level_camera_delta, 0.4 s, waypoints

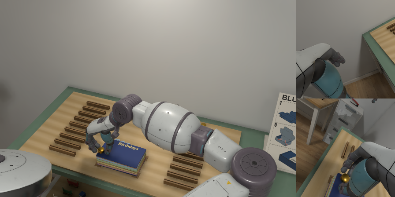R -175 900 861, 1 100 0, -92 1 40, 28, tips 21 34 153, 34 82 154, 9 82 154. L -709 742 991, 0 100 0, -21 0 -98, 119, tips 21 13 152, 30 -130 154, 6 -130 154. Base. Camera 985, 0 61 80, 100 -1 0

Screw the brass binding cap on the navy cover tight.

R499500500499417500501t500500500i500501500m500499500 L499500500
